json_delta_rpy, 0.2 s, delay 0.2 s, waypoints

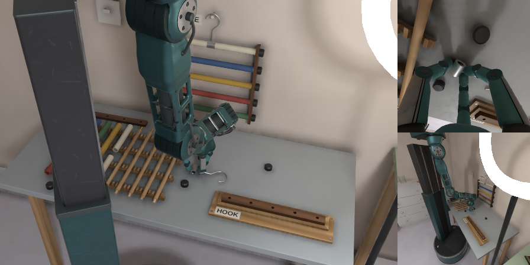R 235 234 740, 0 1 -100, 84 -54 0, 17, tips 0 -33 158, 8 4 150, -7 4 150. Base. Camera -82 -745 1759, 23 73 -64, 96 -29 2

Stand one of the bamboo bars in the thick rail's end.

{"arm": {"position": {"x": -0.3, "y": -0.2, "z": -0.1}, "rotation": {"roll": -0.1, "pitch": -0.1, "yaw": 0.0}, "grip": 0.23, "thumb": {"thumb_x": 0.0, "thumb_y": -7.4, "thumb_z": -3.3}, "index": {"index_x": 7.2, "index_y": 4.7, "index_z": 2.2}, "middle": {"middle_x": -7.3, "middle_y": 4.7, "middle_z": 2.2}}}
